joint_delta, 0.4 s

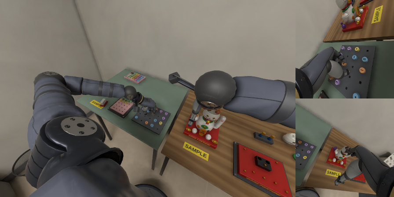R joints 107 5 -90 110 -109 95 -76, 433 85 270, 0 0 -100, 100 0 0, 96, tips 15 -12 123, 21 106 124, 4 106 125, -13 107 122, -28 104 102. L joints 47 86 -73 118 74 -31 1, 438 333 53, 2 -1 -100, -83 56 -3, 12, tips 15 -27 125, 15 -67 125, 7 -42 73, -10 -40 66, -22 -39 60. Torso joints 685. Base. Camera 111 56 601, 53 49 -69, 67 -74 0

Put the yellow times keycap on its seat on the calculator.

R500499500500500500501500 L540403467548309423714501t500500500i500500500m500499501r500500500l500500500 B500500500
